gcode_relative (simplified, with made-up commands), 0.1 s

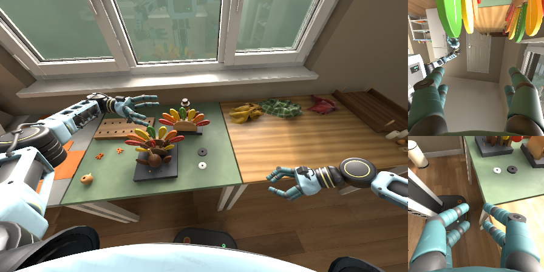R 324 -230 134, 2 73 -69, 100 -1 2, 23, tips 19 -20 131, 19 20 131, -19 20 131, -19 -20 131. L 541 271 262, -3 -100 -5, 100 -3 0, 111, tips 19 64 132, 19 -63 132, -19 -63 132, -19 63 132. Base. Camera 129 7 634, 62 6 -78, 9 -100 0

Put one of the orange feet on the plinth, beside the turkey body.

T2 G91 G1 X0.0 Y0.0 Z0.0 A0.0 B0.0 C0.0 S111.7
